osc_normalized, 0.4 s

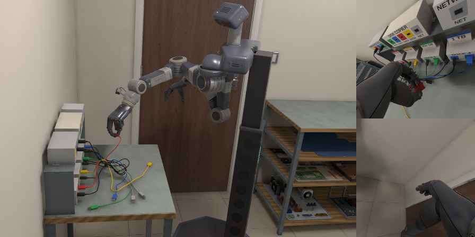R 390 -280 133, 0 0 -100, 100 0 0, 96, tips 15 -12 123, 21 106 124, 4 106 125, -13 107 122, -28 104 102. L 462 379 154, -4 3 -100, -40 -91 -1, 12, tips 15 -34 124, 23 -61 125, 6 -60 125, -10 -43 56, -22 -42 51. Base. Camera -224 1760 834, 26 -90 -36, -95 -30 8

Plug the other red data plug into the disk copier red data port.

[0.000, 0.000, 0.000, 0.000, 0.000, 0.000, -1.00, 0.000, 0.000, 0.000, 0.000, 0.000, 0.000, 0.000, 0.000, 0.000, 0.000, 0.000, 0.000, 0.000, 0.000, 0.000, -0.053, 0.148, 0.196, -0.001, -0.060, 0.445, 0.99, 0.000, 0.000, 0.000, 0.000, 0.000, 0.000, 0.000, 0.000, 0.000, 0.000, 0.000, 0.000, 0.000, 0.000, 0.000, 0.000, 0.000, 0.000]
